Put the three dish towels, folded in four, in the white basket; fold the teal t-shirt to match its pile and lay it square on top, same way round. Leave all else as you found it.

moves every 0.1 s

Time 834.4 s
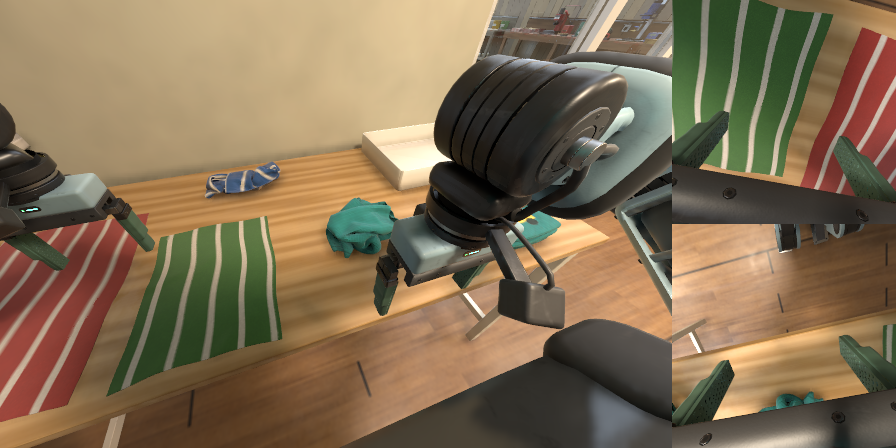C544 R528570286500600500405500468110e597538311 L406573305501600500405500468110e374529236 E482544

hold
E510500
E534500
E568500
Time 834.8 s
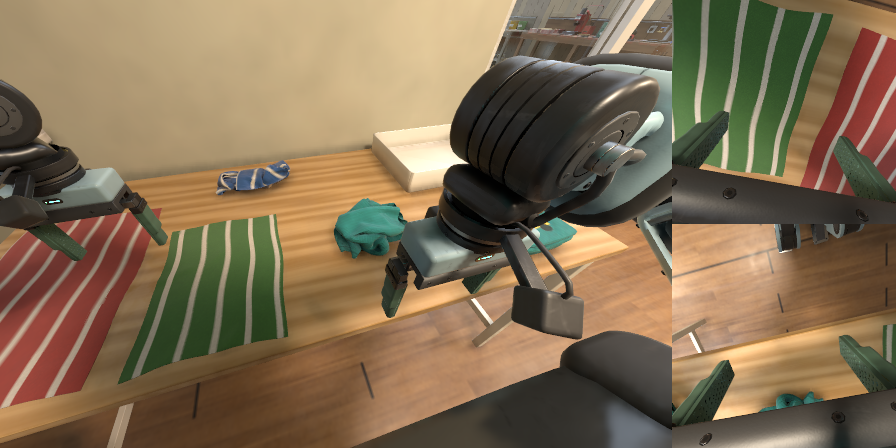C544 R532570284500600500403500476110e603538303 L412573312500600500403500475110e374529245 E487544

E600500
E620500
E624499
E611499
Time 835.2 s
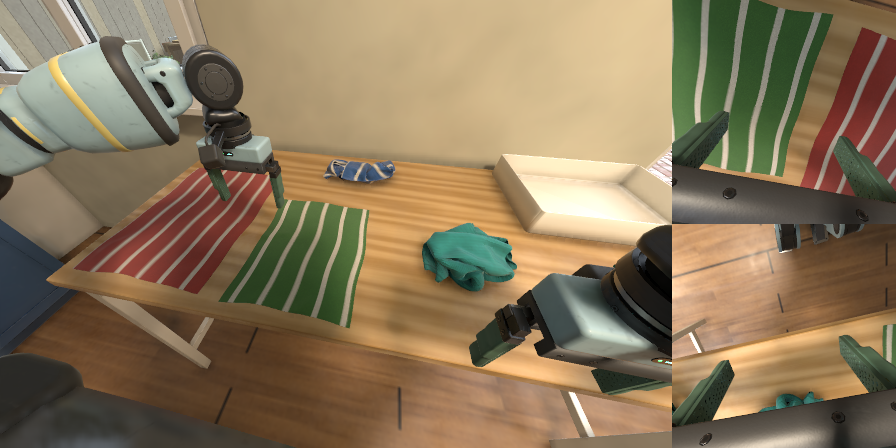C544 R553570265500600500402500519110e625538253 L455573341500600499402500518110e393529297 E511544

E583500
hold
hold
hold
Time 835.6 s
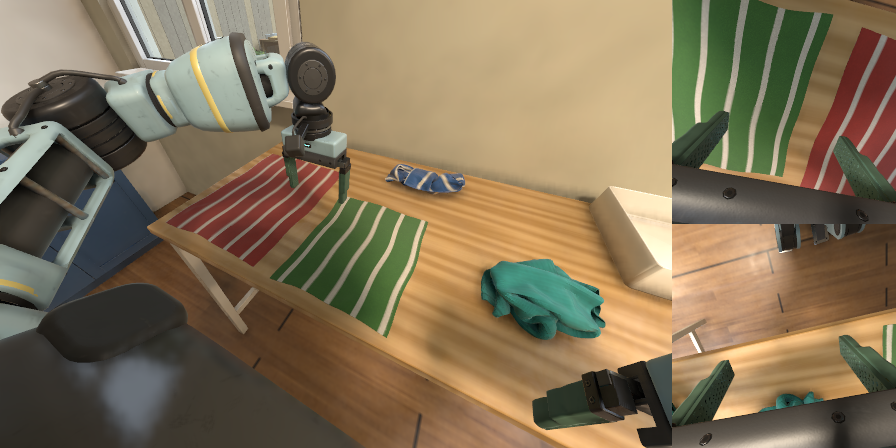C544 R561570249500600500411500546110e627538216 L489573349500600499411500545110e417529324 E528544

hold
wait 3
B500501500
B501505500
B503510500
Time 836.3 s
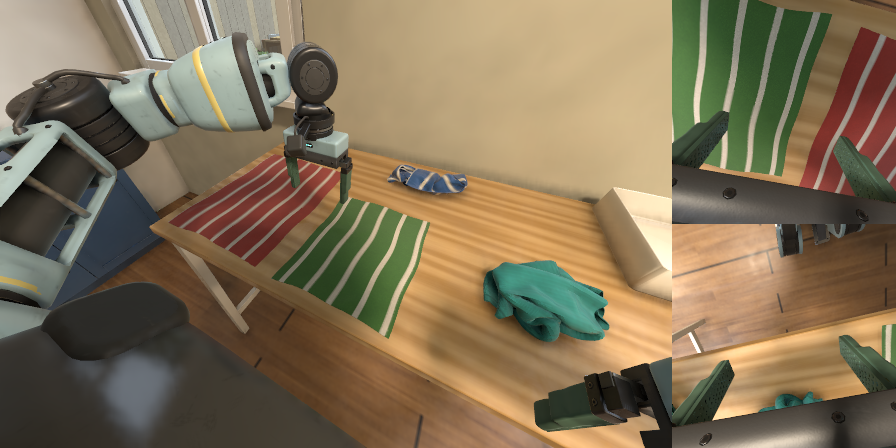C544 R561570248500600500411500546110e627538216 L489573349500600500411500545110e417529324 E528544

B504516500
B505522500
B506527500
B507531500
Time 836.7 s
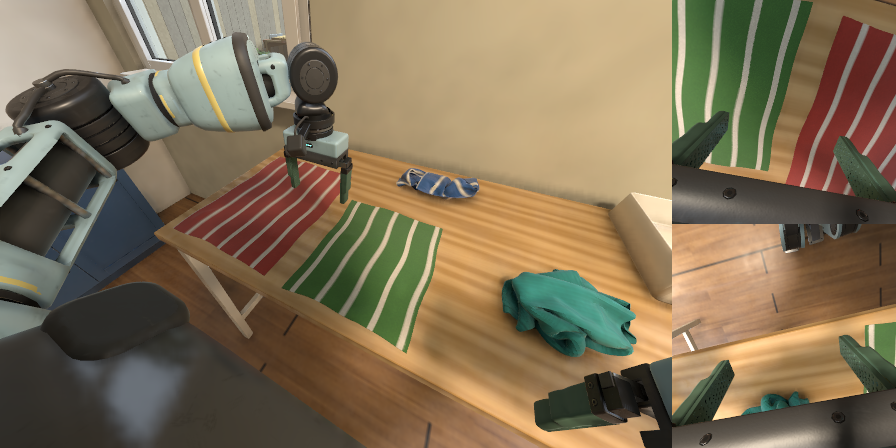C544 R561570248500600500411500546110e628538215 L489573349500600500411500545110e418529323 E528544

B508533500
B508534500
B508535500
B508534500
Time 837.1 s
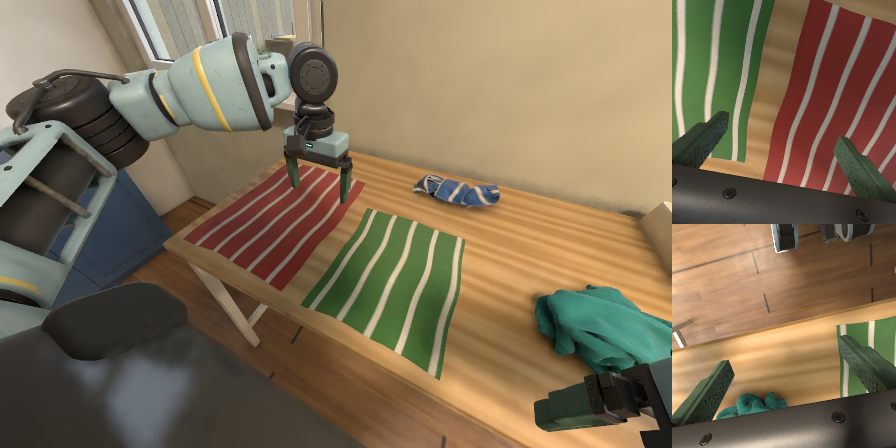C544 R561570248500600500411500546110e628538215 L489573349500600499411500545110e419529323 E528544

B508533500
B507530500
B506526499
B505521499
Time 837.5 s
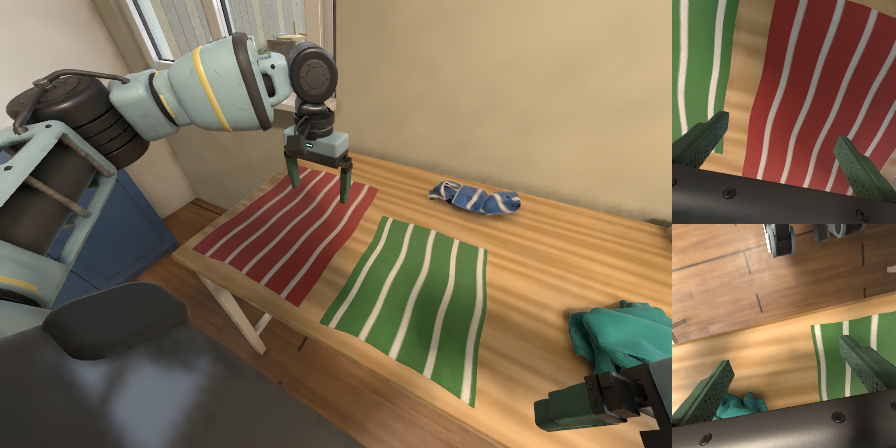C544 R561570248500600500411500546110e628538215 L489573349500600499411501545110e418529323 E528544

B504516500
B502510501
B501505500
hold
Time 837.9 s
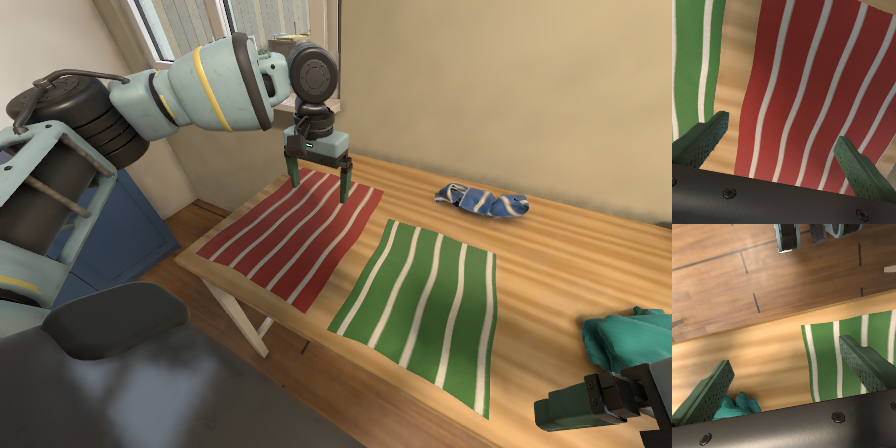C544 R561570248500600500411500546110e627538216 L489573349500600499411501545110e417529324 E528544

hold
hold
hold
hold
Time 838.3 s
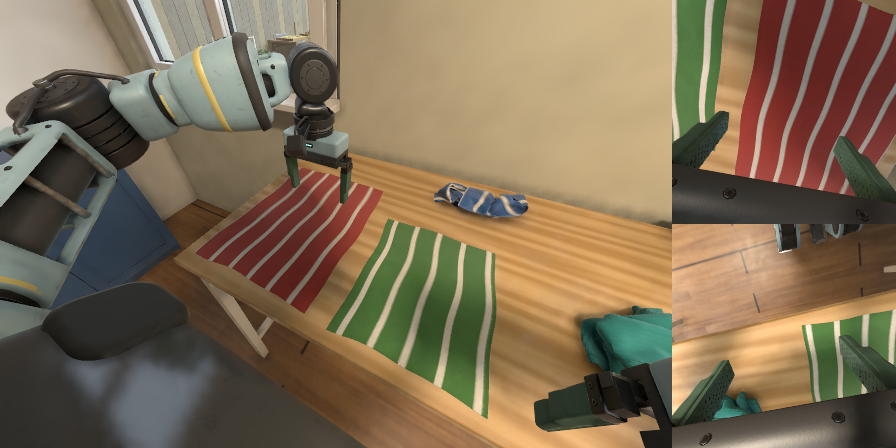C544 R561570248500600500411500546110e627538216 L489573349500600499411500545110e417529324 E528544

hold
R498501500499501501500
R495502500498502503500
R492502501498504506500
R488503501497506508500
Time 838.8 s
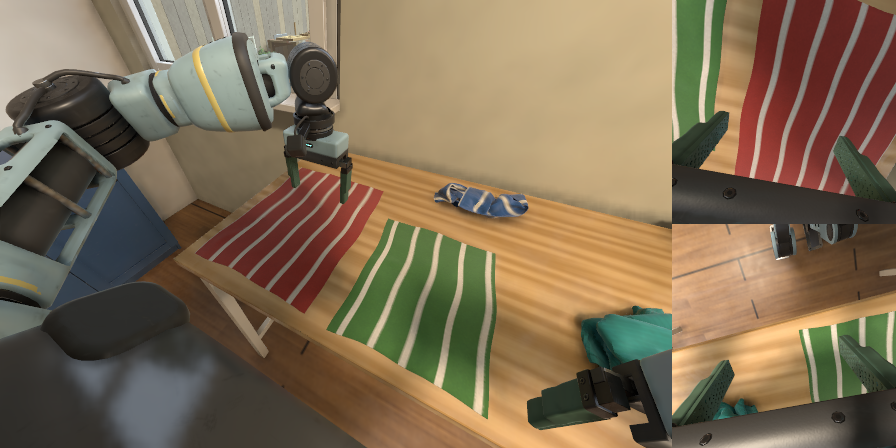C544 R559571248495600498413497549110e627539216 L489573349500600499411500545110e417529324 E528544

R484504501494507510500
R480504502492509512500
R477503503491511515500
R474502503490513517500
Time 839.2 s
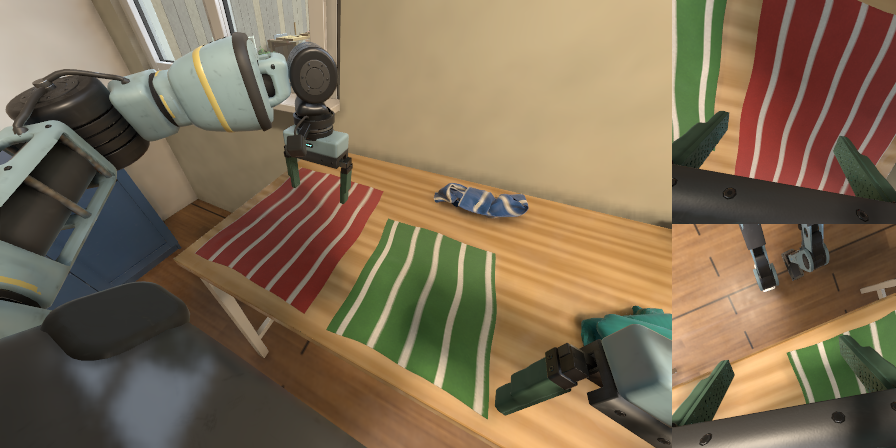C544 R552572249480597490420490559110e626544218 L489573349500600499411500545110e417529324 E528544

R471500504487516518500e498522505
R469497507484518519500
R468495510482519521500
R468492512479521522500
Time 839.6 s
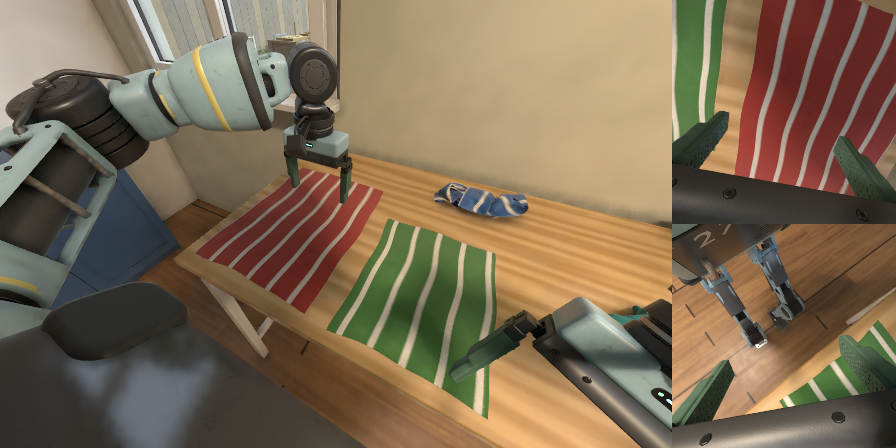C544 R537571252446581478445486582110e625553221 L489573349500600499411500545110e417529324 E528544

R469489516475523523500e494529503
R471487521471524524500e492533502
R473485527468525525500e491533501
R478481534465525526500
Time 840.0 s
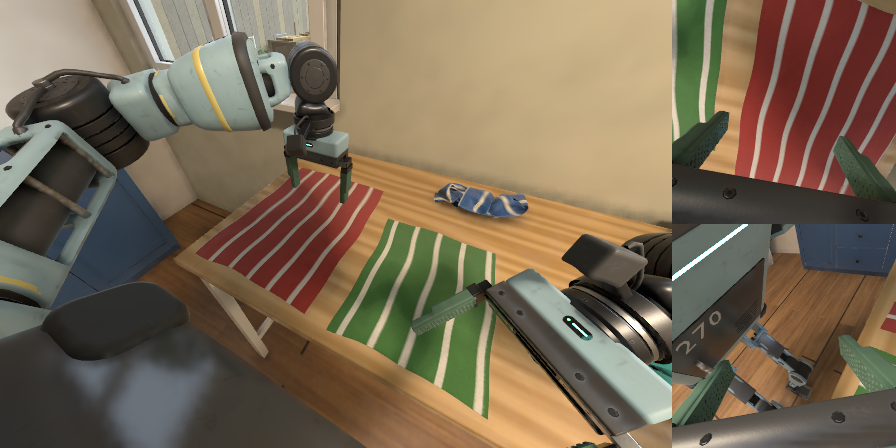C544 R524565261414545476480513597110e621566222 L489573349500600499411500545110e417529324 E528544

R483476537465521528500
R489471538469517529500e490523501
R495470539473515529500e492516500
R502472542475515527500e493514500
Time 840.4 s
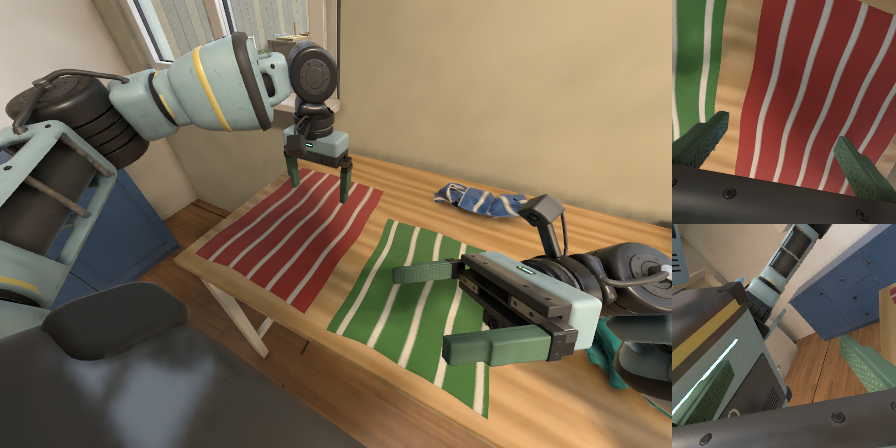C544 R519555276401502489491550586110e617576223 L489573349500600499411500545110e417529324 E528544

R508478546474516526500e493515500
R514486552472516525500e493515500
R519496557470516524500e492514501
R523506560468517523500e491513501
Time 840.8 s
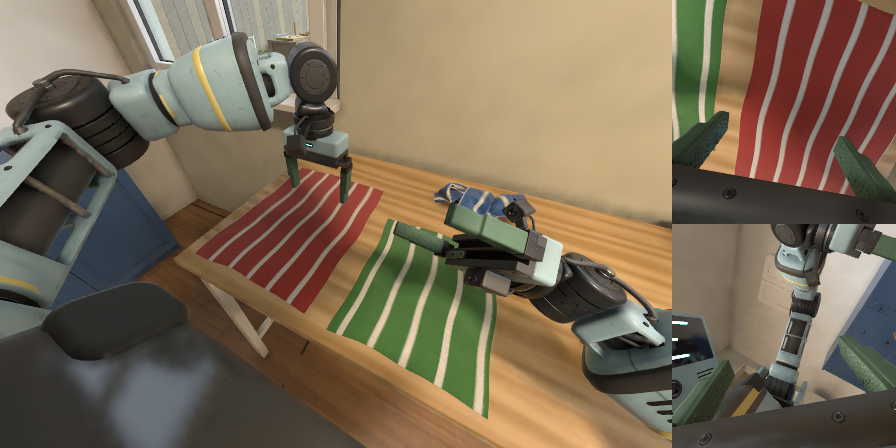C544 R523547297408466519484577562110e614582223 L489573349500600499411500545110e417529324 E528544

R525514560467517520500e493509502
R524517558468517515500e497501505
R521517553470517509500e500492509
R520517547472516504500e502485510
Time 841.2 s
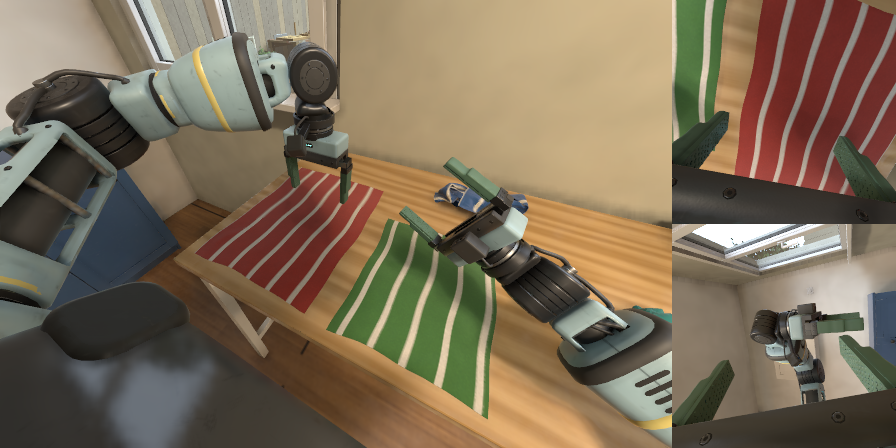C544 R534554326430466563472594520110e612582226 L489573349500600499411500545110e417529324 E528544

R519520540472515502500
R519526534471514501500
R518531527471512499500e504480510
R518533520471511498500e503481509
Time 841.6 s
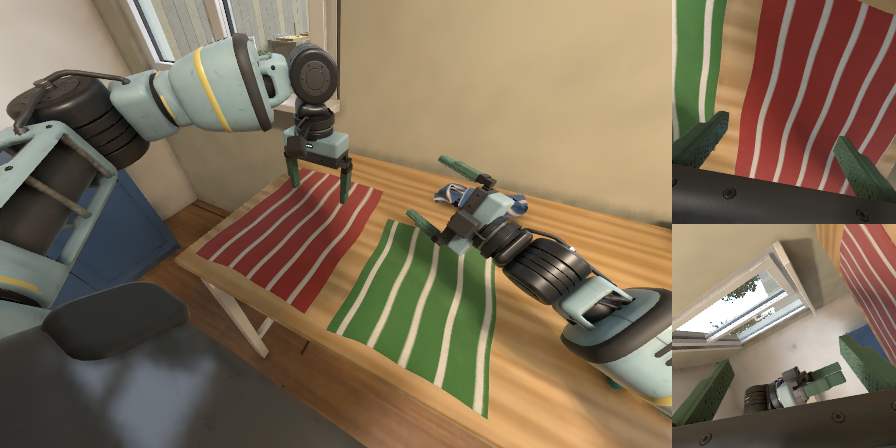C544 R543566341446498584472594484110e613575230 L489573349500600499411500545110e417529324 E528544

R517535512470510498500e502482509
R516535504470510497500
R515536497471509496500
R515534491472507496500
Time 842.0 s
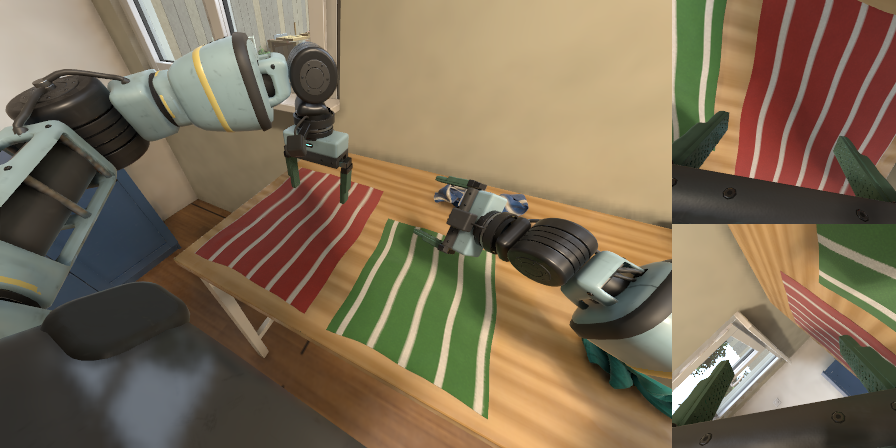C544 R550582344459538583471580448110e614566234 L489573349500600499411500545110e417529324 E528544

R514531485472506496500e501483506
R513528480472505496500e500484506
R511524475473504495500
R511520472474504495500
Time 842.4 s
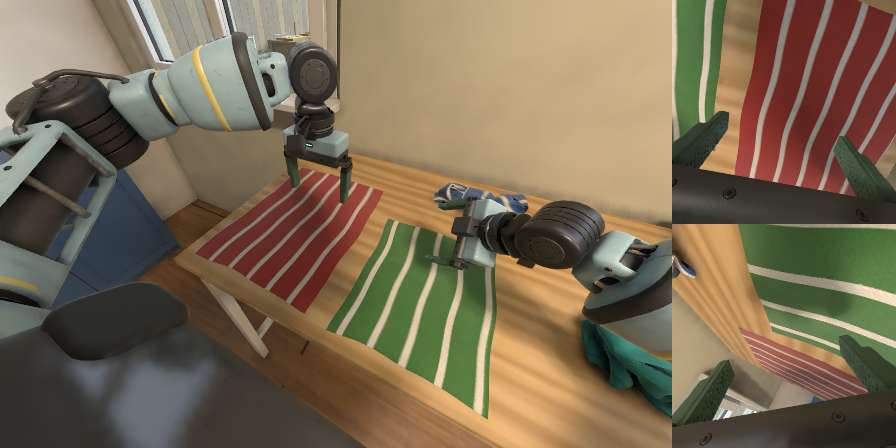C544 R555594335469572562470555422110e614559236 L489573349500600499411500545110e417529324 E528544

R510516470475503495500
R511511469477502495500e500483504
R512506471479503495500e500483503
R514503473481504495500e500485502
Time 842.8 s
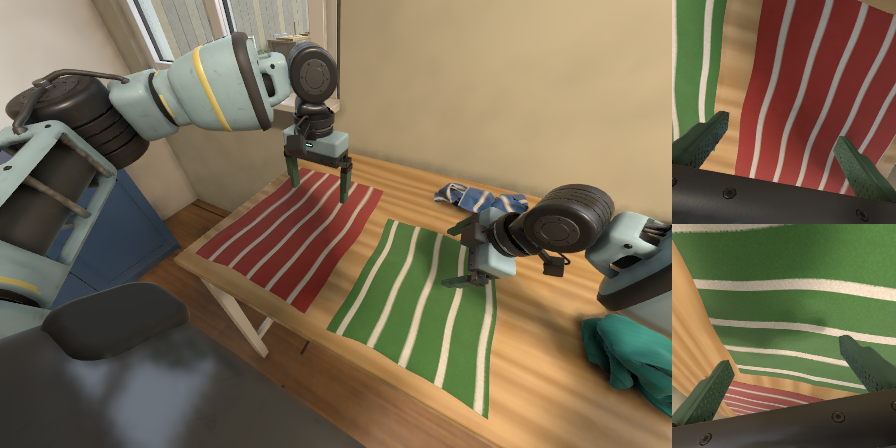C544 R561599322477591535469528409110e614552238 L489573349500600499411500545110e417529324 E528544

R515499475484505494500e499486503
R517497478486506493500e500487501
R516495481488507494500e500487501
R515495483489506494500
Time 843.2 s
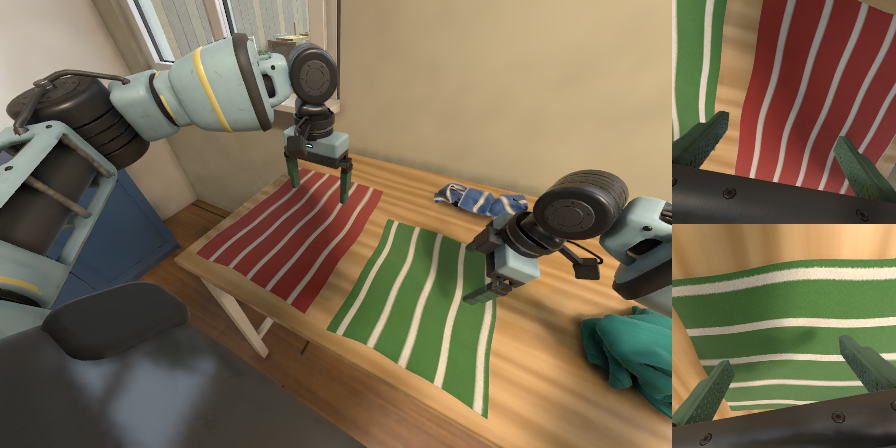C544 R568598312488598516463511408110e614546238 L489573349500600499411500545110e417529324 E528544

R514494485490505494500
R512493487492505495500
R510494488494504496500
R508495490495503496500
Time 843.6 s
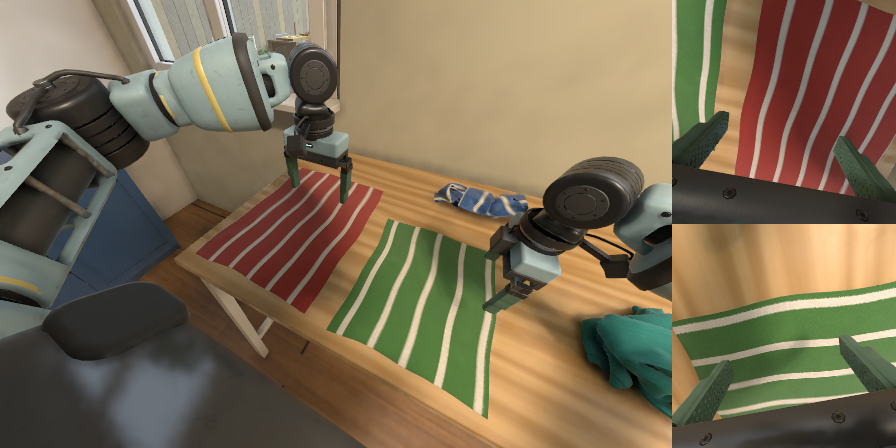C544 R573595306497600504457503410110e615543238 L489573349500600499411500545110e417529324 E528544

R505497493496503497500
R503498496497502498500
R502499498
hold
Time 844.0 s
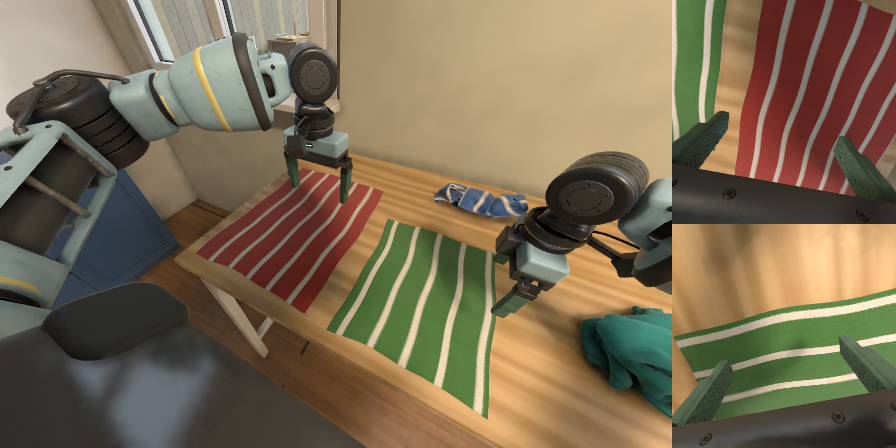C544 R575594304500600500454500411110e614542238 L489573349500600499411500545110e417529324 E528544

hold
hold
L502502499500504500500
L505504497500508500493
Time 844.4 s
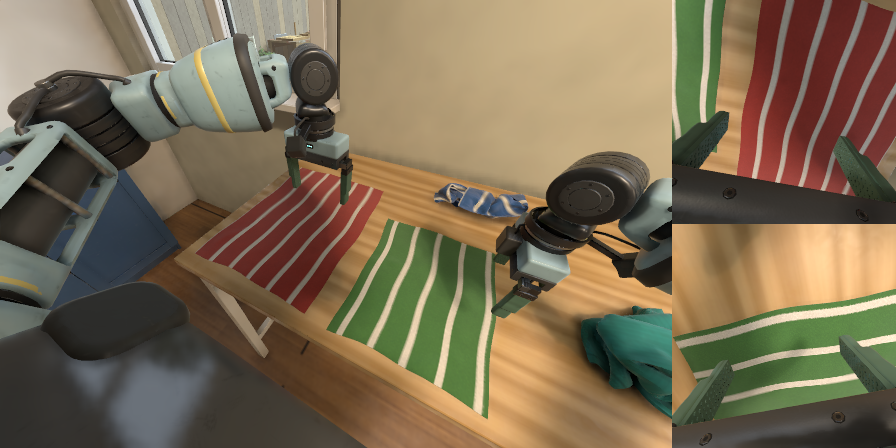C544 R575594304500600500454500411110e615542238 L490574349500600499413500549110e417530324 E528544

L509506495500512500500
L511507494500516500491
L511507493500517500500
L511508493500517500496
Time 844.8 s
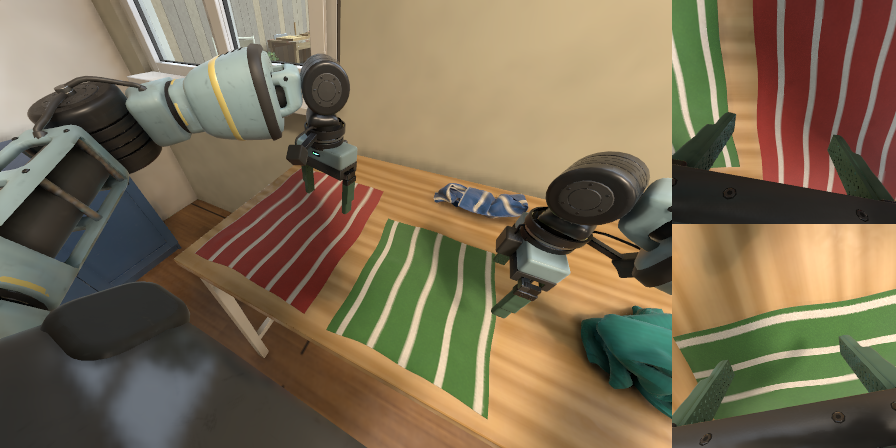C544 R575594304500600500454500411110e614542238 L494577346500600499426500568093e420531325 E528544

L512508494500517500500
L512508494500517500494
L511508494500517500500
L511507493500517500496e509501501
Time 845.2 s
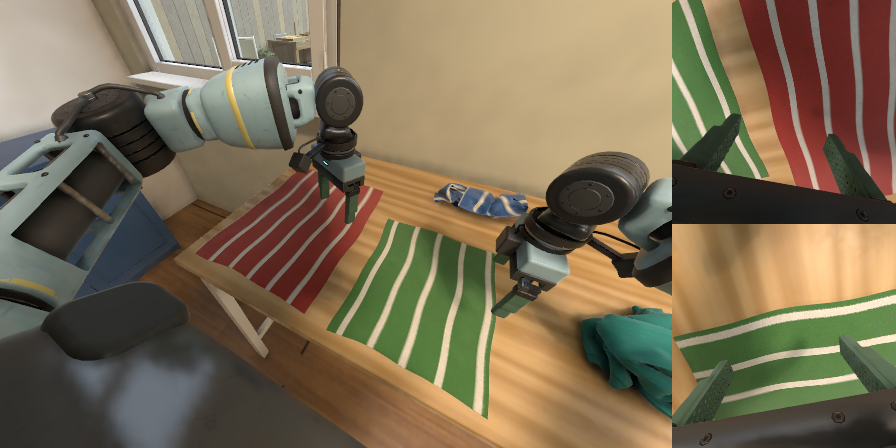C544 R575594304500600500454500411110e614542238 L499580343500600499447500584083e424533326 E528544

L512507493500517500500e509500501
L511508493500517500495e508502501
L511508494500517500500e509503502
L511508494500517500495
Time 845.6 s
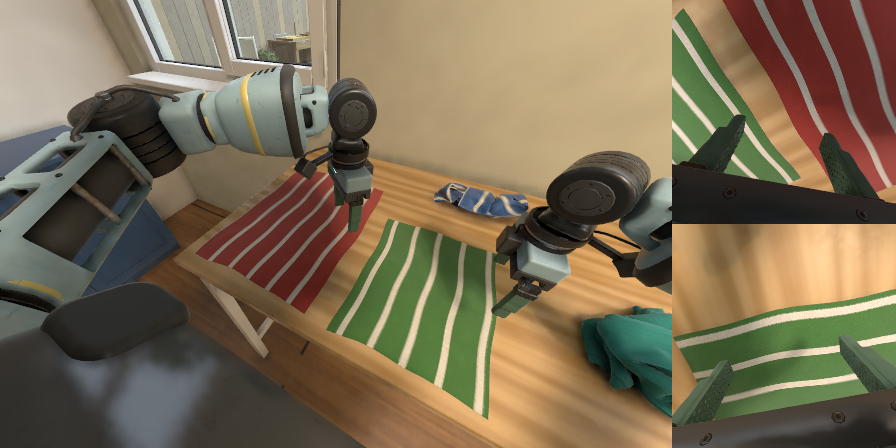C544 R575594304500600500454500411110e614541238 L504583341500600500470500595073e428533327 E528544

L512508494500517500500
L512507493500517499495
L511508493500517500500
L511508494500517500495
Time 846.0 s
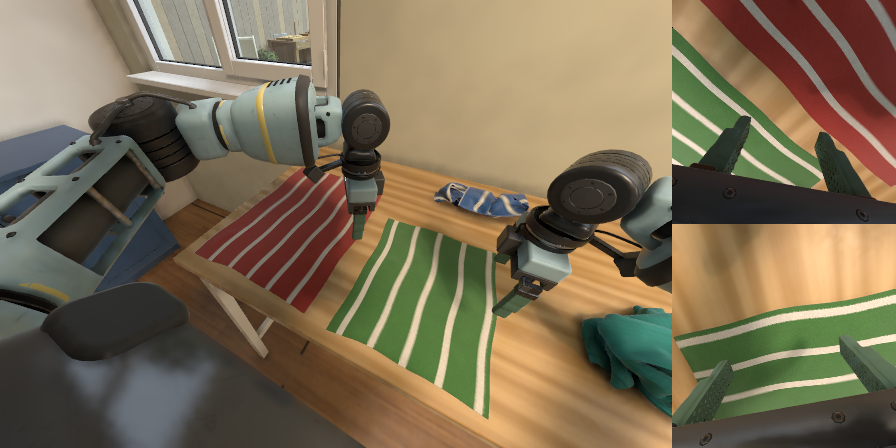C544 R575593304500600500454500411110e615541238 L509587338500600500496500600063e433535327 E528544

L511508494500517500500
L511507493500517500495
L512507493500517500500
L512508494500517499494e511502500
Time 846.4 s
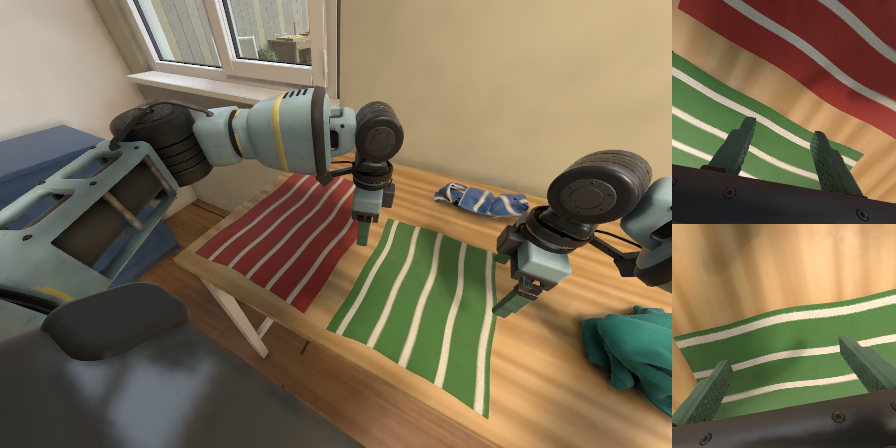C544 R575593304500600500454500411110e614541238 L514590335500600500519500598058e438537328 E528544

L512508494500517499500e511502500
L510507494500516500500e511503500
L508506495500514500500e509503500
L506504497501510500500e506500499
